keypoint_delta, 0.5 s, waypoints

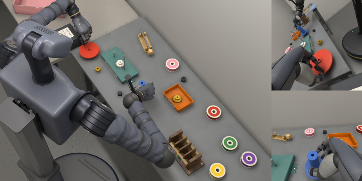R 32 1646 1083, -21 74 63, 95 0 32, 29, tips 15 16 124, 15 77 125, 6 43 74, -10 41 66, -21 39 60. L -282 1670 1393, 8 99 -11, -60 14 79, 16, tips 15 -25 125, 15 -69 126, 7 -44 74, -10 -40 66, -21 -39 60. Base. Camera 1732, 0 84 54, 100 0 0

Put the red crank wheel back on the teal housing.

R499507503511500503490500496t500507500i500491500m500500500r500500499l500500500 L500500500497501503503499496t500500500i500500500m500500499r500500499l500500500 B500500500
